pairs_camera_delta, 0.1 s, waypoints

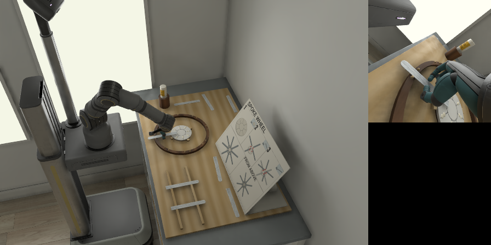R -108 67 1830, 2 73 69, -21 -67 71, 6, tips 14 25 90, 16 50 92, 5 38 53. Base. Camera 1330, -2 -73 -69

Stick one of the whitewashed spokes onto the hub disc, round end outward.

position x=+1 y=+3 z=+2 rotation rx=+0.0 ry=-0.6 rz=-0.6 grip=-1 thumb thumb_x=+0 thumb_y=-1 thumb_z=+0 index index_x=+0 index_y=+0 index_z=+0 middle middle_x=+0 middle_y=+0 middle_z=+0 | base forward=+0 left=+0 turn_left=+0.1
